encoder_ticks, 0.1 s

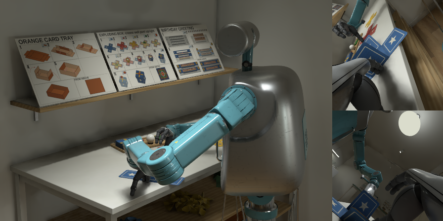R joints 31 37 -35 80 142 -71 -100, 442 -116 90, 1 85 -52, 0 52 85, 70, tips 16 4 124, 21 89 126, 4 90 125. L joints 54 46 -67 106 75 -54 -45, 446 131 5, 18 3 -98, 0 100 3, 96, tips 15 28 114, 21 -122 114, 4 -122 115. Torso joints 281. Base. Camera -190 1772 740, 30 -92 -24, -95 -31 1
2404,2473,1655,2957,3663,1242,909,70,16,4,124,21,89,126,4,90,125,2664,2573,1289,3253,2900,1429,1538,96,15,28,114,21,-122,114,4,-122,115,281,0,0,2048

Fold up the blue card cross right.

2399,2477,1654,2980,3655,1269,922,70,16,4,124,21,90,126,4,89,125,2671,2563,1283,3239,2899,1416,1531,96,15,28,114,22,-122,114,4,-121,115,281,0,0,2048
